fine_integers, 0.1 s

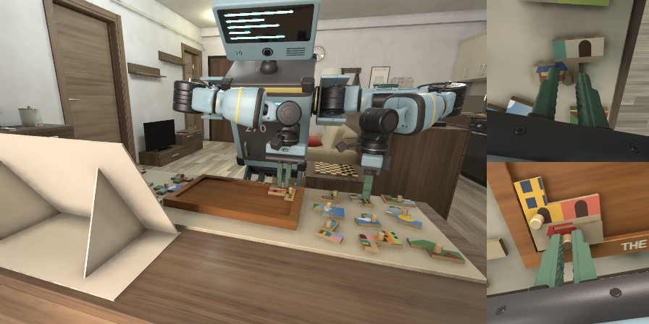R 403 107 51, 1 -1 -100, -1 -100 1, 11. L 375 344 37, 0 0 -100, -97 23 0, 20. Base. Camera 1079 165 296, -93 -26 -26, -27 96 2
40278,10672,5130,31358,-109,130,1056,37486,34430,3707,-19443,24651,58,2022,0,0,0

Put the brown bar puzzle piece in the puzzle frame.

40292,10648,4796,31363,-107,123,0,37485,34430,3307,-19441,24646,46,2022,1,0,0
